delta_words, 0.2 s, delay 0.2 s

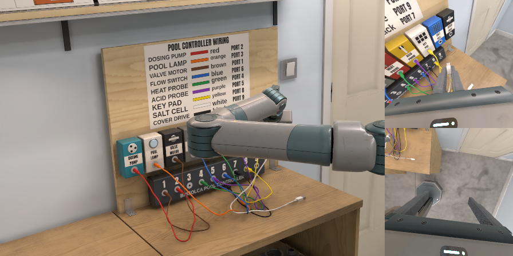R 765 223 1730, 0 100 0, 85 0 53, 128. L 247 558 1688, 9 70 71, 99 0 -12, 14. Base. Camera 783, -2 29 96, 100 5 0

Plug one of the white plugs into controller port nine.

R right 1 down 1 away 1 L right 34 down 23 away 64 tipaway 8 ccw 34 tipleft 1 close 14 B500500500
